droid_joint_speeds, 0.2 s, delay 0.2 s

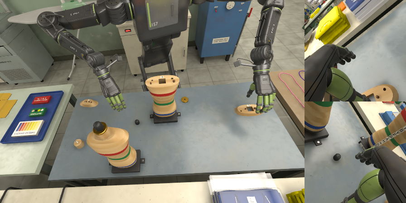R joints 73 97 -100 135 47 -39 41, 336 -334 140, -1 -2 -100, 97 26 -2, 96, tips 15 -12 123, 21 105 124, 4 105 125, -12 106 122, -28 101 104. L joints 93 56 -125 95 38 -20 65, 565 286 109, 16 -5 -99, -95 27 -17, 94, tips 15 8 124, 21 -101 125, 4 -101 125, -13 -102 122, -28 -100 104. Torso joints 444. Base. Camera 881 -232 738, -62 8 -78, 27 96 -11

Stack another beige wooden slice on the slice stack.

[0.00, 0.00, 0.00, 0.00, 0.00, 0.00, 0.00, 0.00, 0.000, 0.000, 0.000, 0.000, 0.000, 0.000, 0.000, 0.000, 0.000, 0.000, 0.000, 0.000, 0.000, 0.000, 0.000, -0.09, 0.00, 0.03, -0.12, -0.04, 0.11, -0.02, 0.02, 0.000, 0.000, 0.000, 0.000, 0.000, 0.000, 0.000, 0.000, 0.000, 0.000, 0.000, 0.000, 0.000, 0.000, 0.000, 0.000, 0.000, 0.000, 0.00]
